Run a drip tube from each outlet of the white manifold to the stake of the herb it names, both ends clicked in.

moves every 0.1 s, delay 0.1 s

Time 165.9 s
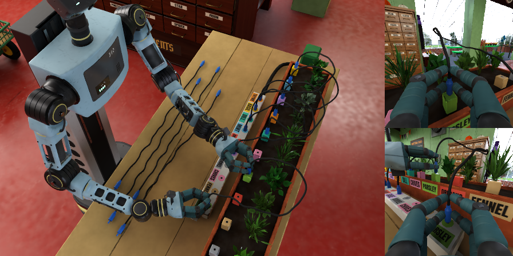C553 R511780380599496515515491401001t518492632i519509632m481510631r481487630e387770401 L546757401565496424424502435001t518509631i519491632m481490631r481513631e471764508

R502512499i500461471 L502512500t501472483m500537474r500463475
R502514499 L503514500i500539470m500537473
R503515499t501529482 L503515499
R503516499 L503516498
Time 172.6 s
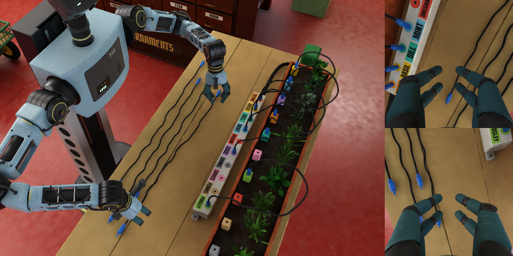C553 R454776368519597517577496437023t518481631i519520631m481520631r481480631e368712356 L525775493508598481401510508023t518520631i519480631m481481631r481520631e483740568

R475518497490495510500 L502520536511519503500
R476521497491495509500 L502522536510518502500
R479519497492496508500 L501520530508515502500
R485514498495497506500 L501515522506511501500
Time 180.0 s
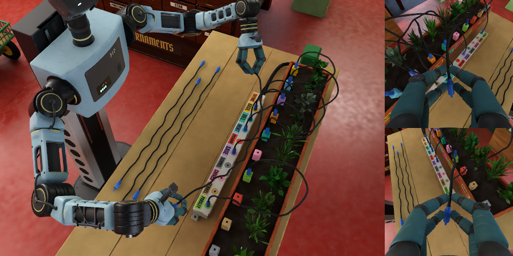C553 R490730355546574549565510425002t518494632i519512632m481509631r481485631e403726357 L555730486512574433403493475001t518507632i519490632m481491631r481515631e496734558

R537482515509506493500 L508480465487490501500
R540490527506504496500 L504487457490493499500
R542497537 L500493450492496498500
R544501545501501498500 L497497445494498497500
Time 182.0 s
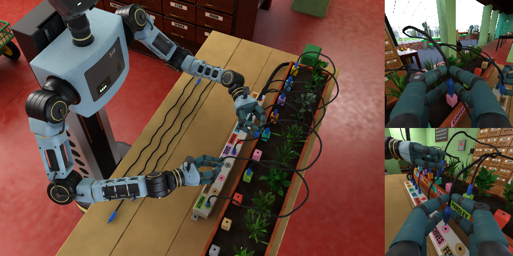C553 R521763404590514540542490410002t518494632i519512632m481509631r481485631e395763384 L555746429533508406406508468001t518507632i519490632m481491631r481515631e483759532

R510529505502507486500 L505513481492499494500
R506521504501505490500 L503510488495499496500
R503513503 L501507493
R501506502
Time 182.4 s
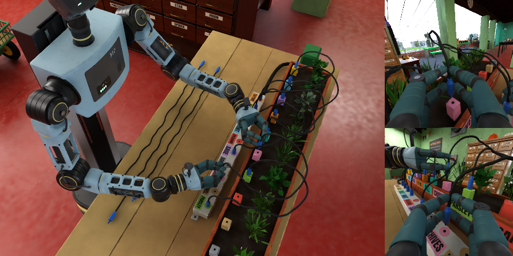C553 R524772406594498534533487407002t518494632i519512633m481509631r481485631e397770401 L557750423534497406407511466001t518507632i519490632m481491631r481515631e480762523

L499501499500500499500
hold
hold
R499499500
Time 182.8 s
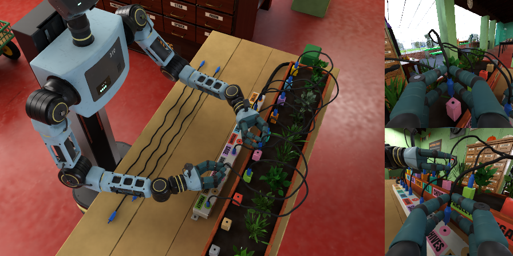C553 R524774406594497533533486406002t518494632i519512633m481509631r481485631e397770403 L557751423534497406407512466001t518507632i519490632m481491631r481515631e479762522

hold
hold
hold
R499499500
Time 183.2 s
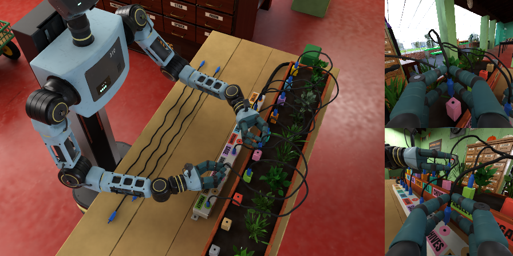C553 R524774406594497533533486406002t518494631i519512633m481509631r481485631e397770403 L557751423534497406407512466001t518507632i519490632m481491631r481515631e479762522

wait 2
R498504500499500499500t500521489i500468481m500473484r500528486 L498503500t500479489i500531481m500526484r500474487
R498508501498500499500t500522487i500465478m500470481r500530483 L498507500t500477487i500534478m500529481r500471484
R498511501498500499500t500523487r500530483 L498510500
R499510501r500530483 L498510500
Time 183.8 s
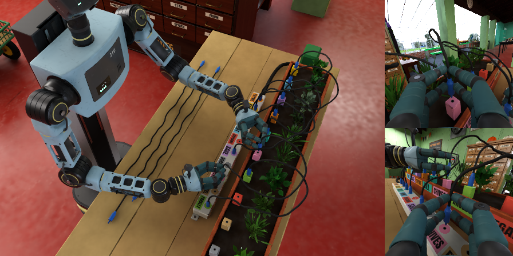C553 R524775406594497533533485407001t518495631i519512633m481509631r481485631e397771404 L557752423534497406407512466001t518507631i519490632m481492631r481515630e479762522

R499509501 L498509500
R499509501 L499509500i500535478
R500508500 L499508500
R500507500i500464477m500469480 L500507500
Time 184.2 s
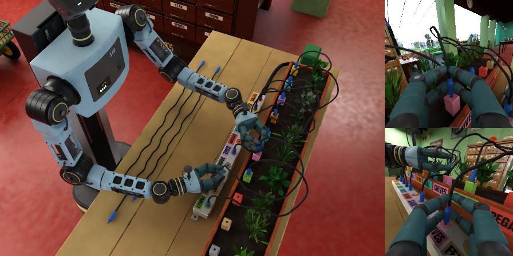C553 R524778406594497533532484407001t518495631i519513633m481509631r481486631e398771406 L557756422534497406407512466001t518507631i519490632m481492631r481515630e478763521

R501507500 L500507499501500500500
hold
hold
hold
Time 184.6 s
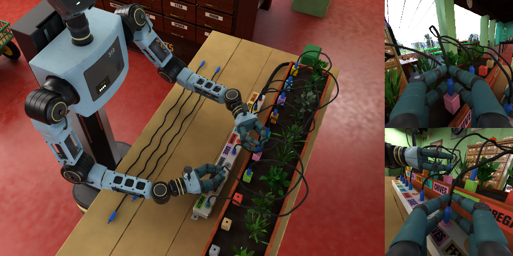C553 R524779406594496533532484407001t518495631i519513633m481509631r481486631e399771407 L557756422534497406407512466001t518507631i519490632m481492631r481515630e478763520

R500507499t500525484i500461473m500466476r500534479 L501507499t500475484i500538473m500533477r500468480
R501510499t500527482i500458470m500464473r500536476 L502510499t500473482i500540470m500535474r500465477
R502512499i500458469m500463473r500537476 L502512499i500541469m500536473
R502514499m500463472 L502514498r500465477
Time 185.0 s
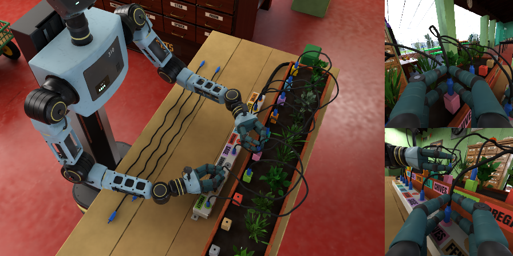C553 R524780406594496533532484407001t518495631i519513633m481509631r481486630e400771407 L557757422534496406407513466001t518507631i519490632m481492631r481514630e478763519

R503515499 L502516498
R503516499 L503516497
hold
hold
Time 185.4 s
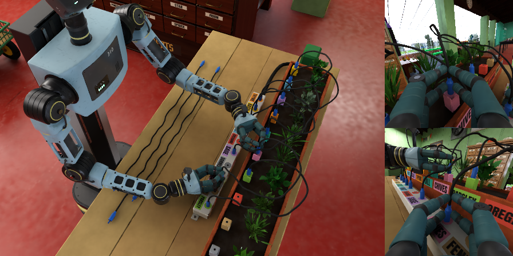C553 R524781406594495533532484407001t518495631i519513633m481509631r481486630e401771408 L557758422534496406407513466001t518507631i519490632m481491631r481514630e477763518

hold
R502506498i500459470m500463473r500535477 L502506499t500473483i500540471m500535475r500466479
R501501498t500525484i500460472m500465475r500534479 L502501500t500474484i500539472m500534476r500468480
R500498498t500524485i500461474m500466477r500532480 L502498500t500475485i500538474m500532478r500469482
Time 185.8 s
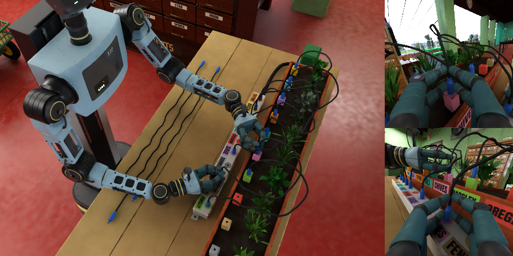C553 R524781406594496533532484407001t518495631i519513633m481509631r481486630e401771408 L557758422534496406407513466001t518507631i519490632m481491631r481514630e477763518

R499497498i500462475m500467478r500532481 L501496501t500476485i500537475m500531479r500470482
R499497499t500523486m500468479r500531482 Lt500476486i500536476r500470483
R499497499i500463476 Lt500477486m500530480
Rr500531482 Li500535477r500471484
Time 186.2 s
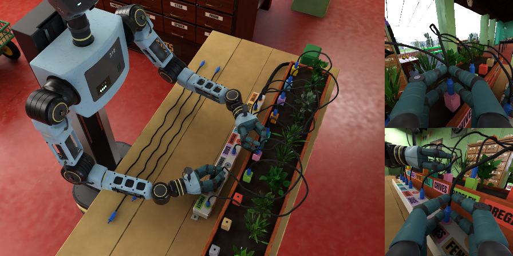C553 R524781406594497534533484407001t518495631i519513633m481509631r481486631e399771407 L557758422533498406406512467001t518507631i519490632m481492630r481515630e478763520

Ri500464477m500469480 Lt500477487m500530481
Lm500529481
Rr500530483
Rt500519489i500467480m500473483r500528485 Lt500480489i500532480m500526484r500474486
Rt500506495i500482490m500487492r500516493 Lt500493495i500517491m500512493r500485494
Rt500491499i500500497m500504499r500501499 Lt500507499i500498497m500495499r500499499
Rt500486500i500507498m500511500r500495500 Lt500512500i500491499m500489501r500504501
